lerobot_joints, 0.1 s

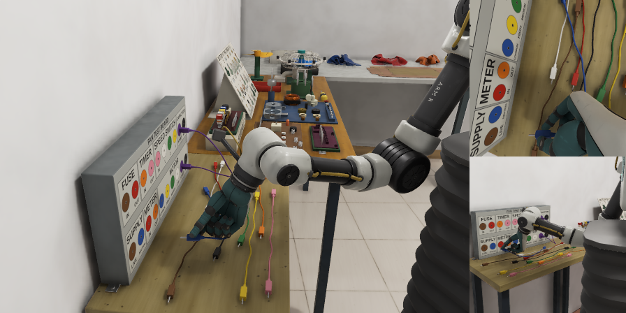R joints 16 8 91 1 -76 146, 566 -309 67, 84 26 -47, -28 -53 -80, 2, tips 15 33 125, 16 57 126, 7 44 66, -10 42 59, -21 40 53. Torso joints 396. Base. Camera 752 303 532, -37 -83 -42, -91 41 0
{"j1.pos": 15.6, "j2.pos": 7.6, "j3.pos": 91.4, "j4.pos": 0.7, "j5.pos": -76.0, "j6.pos": 146.0, "grip.pos": 2, "thumb_x.pos": 15.0, "thumb_y.pos": 33.3, "thumb_z.pos": 124.6, "index_x.pos": 16.0, "index_y.pos": 56.5, "index_z.pos": 125.8, "middle_x.pos": 6.7, "middle_y.pos": 43.9, "middle_z.pos": 66.2, "ring_x.pos": -9.8, "ring_y.pos": 41.7, "ring_z.pos": 58.9, "little_x.pos": -21.4, "little_y.pos": 40.5, "little_z.pos": 53.1, "t1.pos": 396.1, "forward.pos": 0.0, "left.pos": 0.0, "turn_left.pos": 0.0}

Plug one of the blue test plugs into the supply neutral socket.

{"j1.pos": 20.9, "j2.pos": 7.1, "j3.pos": 84.4, "j4.pos": -0.1, "j5.pos": -76.8, "j6.pos": 155.8, "grip.pos": 0, "thumb_x.pos": 15.2, "thumb_y.pos": 40.4, "thumb_z.pos": 122.6, "index_x.pos": 17.0, "index_y.pos": 49.6, "index_z.pos": 123.6, "middle_x.pos": 6.6, "middle_y.pos": 44.4, "middle_z.pos": 65.7, "ring_x.pos": -9.9, "ring_y.pos": 41.9, "ring_z.pos": 58.6, "little_x.pos": -21.1, "little_y.pos": 41.0, "little_z.pos": 52.7, "t1.pos": 396.1, "forward.pos": -0.1, "left.pos": 0.1, "turn_left.pos": 0.0}
